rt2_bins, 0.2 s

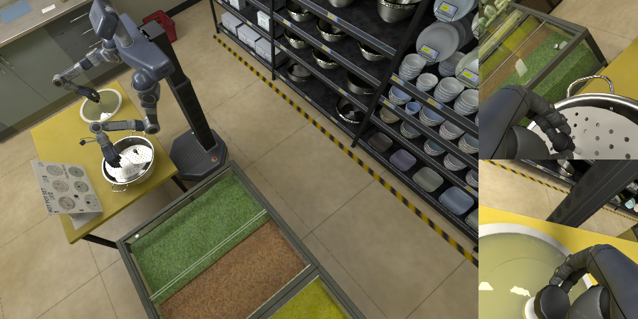R 401 -467 865, 0 0 -100, -82 58 0, 37, tips 14 19 124, 23 71 125, 5 72 125, -10 43 56, -22 41 51. L 469 224 932, 2 6 -100, -21 -97 -7, 14, tips 15 -31 124, 24 -60 126, 5 -60 125, -10 -43 55, -22 -42 51. Base. Camera 159 1300 2163, -18 -45 -88, -80 59 -13

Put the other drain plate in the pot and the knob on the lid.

0 128 128 123 128 128 128 195 128 128 128 128 128 128 128 128 128 128 128 128 128 128 128 128 128 105 128 128 127 255 128 128 128 128 128 128 128 128 128 128 128 128 128 128 128 128 128 128
